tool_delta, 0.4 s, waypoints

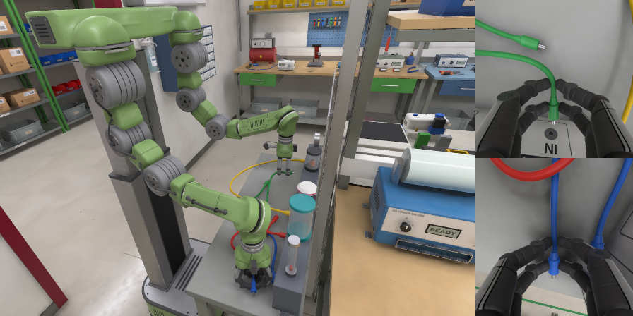R 13 666 424, 0 100 0, 100 0 3, 3, tips 19 -8 147, 18 11 147, -18 12 145, -18 -13 145. L 174 628 905, 0 100 0, 19 0 98, 3, tips 18 8 147, 18 -11 147, -18 -12 146, -18 13 146. Base. Camera 681, -2 52 85, 100 5 0

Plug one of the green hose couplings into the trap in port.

R501500502500500500497t500540469i500447452m500452460r500548460 L484507508500501518497t500460469i500553452m500550458r500450458 B500500500
